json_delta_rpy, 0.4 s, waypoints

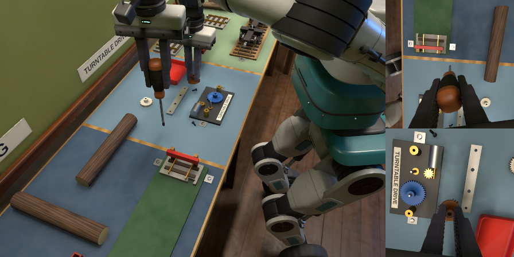R 437 -131 881, -1 1 -100, 92 -40 -1, 14. L 520 119 1055, 0 0 -100, 98 -18 0, 29. Base. Camera 450 640 1455, -1 -68 -73, -100 3 -2

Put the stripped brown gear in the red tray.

{"right": {"position": {"x": 74.1, "y": -117.5, "z": -2.6}, "rotation": {"roll": -0.3, "pitch": -0.2, "yaw": 0.0}, "grip": 0.00}, "left": {"position": {"x": -0.1, "y": 0.0, "z": 0.3}, "grip": 0.00}, "base": {"forward": 0.1, "left": 0.2, "turn_left": 0.0}}
